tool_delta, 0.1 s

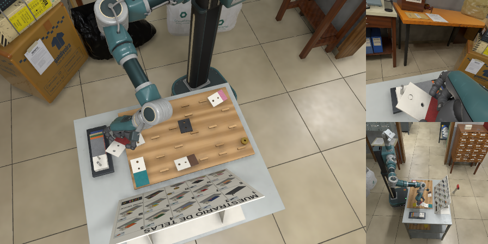R -193 816 296, -18 91 -37, -92 -3 39, 28, tips 16 18 107, 16 77 108, 6 45 62, -10 43 56, -22 42 51. Base. Camera 946, 3 90 43, 100 -3 0

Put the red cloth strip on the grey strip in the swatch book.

R513527512502487475485t500511497i502488496m500500500r500499500l501499501 B500500500
